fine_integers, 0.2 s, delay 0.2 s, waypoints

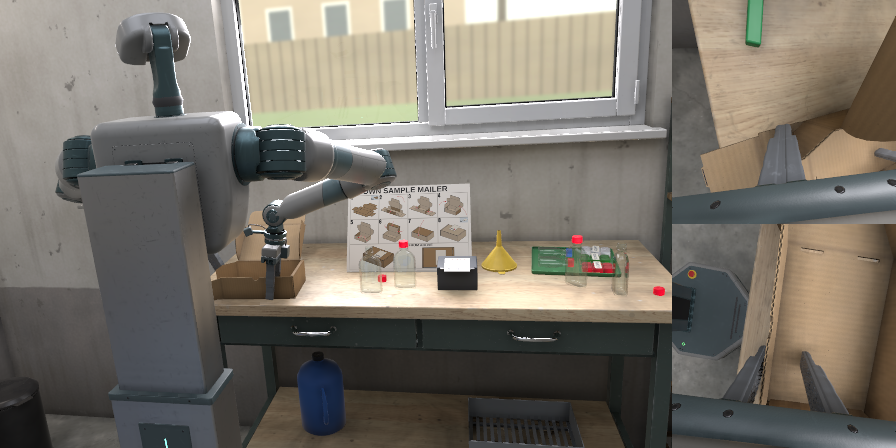R 475 -33 16, -1 15 -99, 100 3 -1, 49. L 597 177 25, 11 -38 -92, 0 -93 38, 0. Base. Camera -1142 -631 690, 94 22 -26, 21 -98 -8
47541,-3294,1625,-21021,-21728,-1541,4889,59729,17679,2463,27498,322,1452,0,0,0,0

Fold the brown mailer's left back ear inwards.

47595,-3358,391,-20887,-21615,-1271,5030,56240,12492,3522,28996,47,5111,5,4,29,3
